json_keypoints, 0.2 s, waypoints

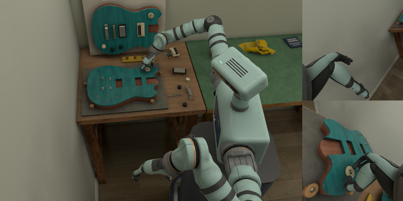R 419 -503 50, 7 -9 -99, 76 65 0, 15, tips 14 20 91, 14 57 92, 5 38 53. L 347 343 415, 0 0 -100, -100 0 0, 81, tips 13 10 103, 18 -89 104, 3 -90 105. Base. Camera 345 726 1223, 2 -65 -76, -100 -6 2
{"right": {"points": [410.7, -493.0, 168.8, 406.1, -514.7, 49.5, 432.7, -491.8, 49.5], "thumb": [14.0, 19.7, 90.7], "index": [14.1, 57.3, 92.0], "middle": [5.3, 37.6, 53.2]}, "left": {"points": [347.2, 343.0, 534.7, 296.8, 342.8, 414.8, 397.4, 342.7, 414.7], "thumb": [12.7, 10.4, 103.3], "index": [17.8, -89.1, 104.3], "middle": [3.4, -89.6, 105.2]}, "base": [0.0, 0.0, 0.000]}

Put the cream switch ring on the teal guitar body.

{"right": {"points": [410.3, -493.4, 162.1, 411.3, -510.4, 42.9, 426.8, -497.1, 42.9], "thumb": [14.1, 24.4, 88.8], "index": [15.1, 49.4, 88.8], "middle": [5.3, 37.7, 53.2]}, "left": {"points": [347.2, 343.1, 534.7, 296.8, 342.9, 414.8, 397.4, 342.8, 414.7]}}
